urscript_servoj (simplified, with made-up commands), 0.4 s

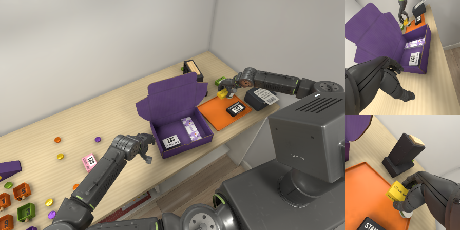R joints 81 51 -93 85 68 -45 29, 628 -251 78, 0 0 -100, 97 25 1, 34, tips 13 16 104, 18 63 105, 3 63 105, -11 62 102, -23 59 92. L joints 96 81 -104 127 84 -46 2, 430 242 132, 0 0 -100, -71 71 0, 60, tips 12 -3 105, 17 -75 105, 3 -75 105, -10 -76 102, -23 -77 91. Torso joints 739. Base. Camera 25 287 865, 57 -22 -79, -38 -92 -2
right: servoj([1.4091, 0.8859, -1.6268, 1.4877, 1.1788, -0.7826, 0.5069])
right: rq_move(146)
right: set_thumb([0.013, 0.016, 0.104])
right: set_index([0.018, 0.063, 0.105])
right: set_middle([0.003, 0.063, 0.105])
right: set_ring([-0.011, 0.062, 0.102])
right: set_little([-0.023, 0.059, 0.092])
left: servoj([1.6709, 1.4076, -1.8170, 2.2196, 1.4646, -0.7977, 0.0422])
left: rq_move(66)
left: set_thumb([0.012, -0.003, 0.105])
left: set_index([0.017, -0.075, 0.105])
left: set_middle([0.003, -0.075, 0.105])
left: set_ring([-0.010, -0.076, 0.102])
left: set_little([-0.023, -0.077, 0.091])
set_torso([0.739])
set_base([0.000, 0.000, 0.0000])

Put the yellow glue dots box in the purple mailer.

right: servoj([1.4124, 0.8990, -1.6268, 1.5305, 1.1484, -0.7995, 0.5544])
right: rq_move(194)
right: set_thumb([0.013, 0.036, 0.099])
right: set_index([0.017, 0.051, 0.103])
right: set_middle([0.003, 0.057, 0.104])
right: set_ring([-0.010, 0.060, 0.102])
right: set_little([-0.023, 0.060, 0.092])
left: set_thumb([0.012, -0.002, 0.105])
left: set_little([-0.023, -0.076, 0.091])
set_base([0.000, 0.000, 0.0001])
